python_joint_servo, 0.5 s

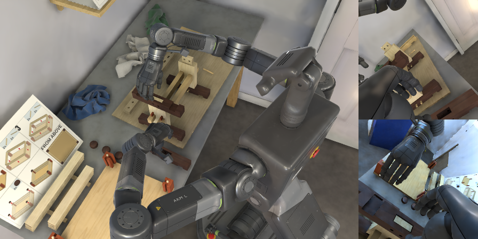R joints 86 0 -57 61 96 -89 -47, 486 107 272, 1 1 -100, -29 96 1, 46, tips 15 16 124, 21 78 126, 4 78 126, -12 77 121, -28 80 110. L joints -28 112 18 128 137 -31 -60, 343 208 182, 10 -15 -98, -24 96 -17, 44, tips 15 -17 125, 21 -76 126, 4 -76 126, -12 -77 121, -28 -79 109. Torso joints 292. Base. Camera -130 575 1223, 40 -38 -83, -72 -69 -3
right.servo_j([1.503, 0.000, -0.995, 1.062, 1.668, -1.562, -0.819])
right.gripper.move(0.046)
right.move_thumb(0.015, 0.016, 0.124)
right.move_index(0.021, 0.078, 0.126)
right.move_middle(0.004, 0.078, 0.126)
right.move_ring(-0.012, 0.077, 0.121)
right.move_little(-0.028, 0.080, 0.110)
left.servo_j([-0.488, 1.949, 0.313, 2.232, 2.395, -0.533, -1.045])
left.gripper.move(0.044)
left.move_thumb(0.015, -0.017, 0.125)
left.move_index(0.021, -0.076, 0.126)
left.move_middle(0.004, -0.076, 0.126)
left.move_ring(-0.012, -0.077, 0.121)
left.move_little(-0.028, -0.079, 0.109)
torso.move(0.292)
base.move(0.000, 0.000, 0.000)

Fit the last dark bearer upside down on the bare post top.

right.servo_j([1.503, 0.001, -0.996, 1.067, 1.668, -1.561, -0.815])
right.gripper.move(0.047)
right.move_little(-0.028, 0.079, 0.109)
left.servo_j([-0.910, 2.280, 0.415, 2.098, 2.401, -0.273, -1.021])
